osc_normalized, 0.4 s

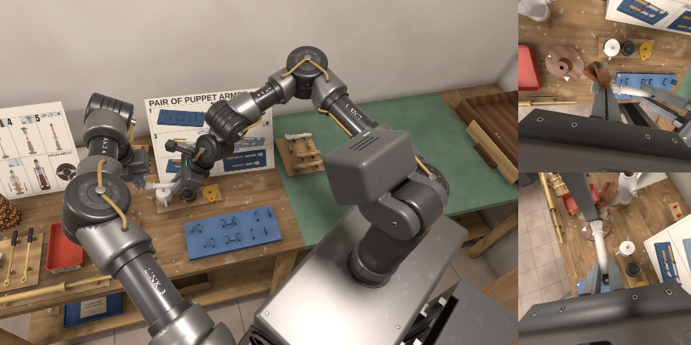R 584 5 217, 42 41 -81, 74 -67 5, 14. L 642 76 241, -4 -15 -99, -66 -73 14, 2. Base. Camera 49 292 1047, 38 -47 -80, -73 -68 5

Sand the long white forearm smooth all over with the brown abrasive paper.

[0.000, 0.000, 0.000, 0.000, 0.000, 0.000, 1.00, 0.027, 0.031, 0.029, 0.002, 0.004, -0.010, 1.00, 0.000, 0.000, 0.000]
